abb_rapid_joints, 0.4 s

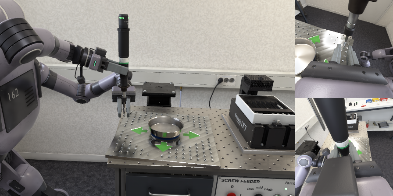R joints 130 -3 -102 99 -125 74 -78, 479 109 290, 92 22 -32, 24 -97 2, 33. L joints 43 35 -25 99 97 -79 136, 478 120 110, 10 -86 -50, -99 -11 0, 22. Torso joints 264. Camera 580 -783 526, -1 93 -36, 100 2 3
T_ROB_R: MoveAbsJ [130.2,-3.1,-102.3,99.1,-125.5,73.6,-78.1], vmax, fine, tool0;
T_ROB_R: g_MoveTo 32.9;
T_ROB_L: MoveAbsJ [43.0,34.9,-25.4,98.8,96.6,-79.1,135.9], vmax, fine, tool0;
T_ROB_L: g_MoveTo 21.8;
Set_torso [263.7];

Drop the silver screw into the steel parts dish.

T_ROB_R: MoveAbsJ [130.3,-3.1,-102.3,99.3,-125.7,73.7,-78.0], vmax, fine, tool0;
T_ROB_R: g_MoveTo 23.1;
T_ROB_L: MoveAbsJ [42.9,33.7,-26.5,98.6,95.3,-78.1,136.2], vmax, fine, tool0;
T_ROB_L: g_MoveTo 0.0;
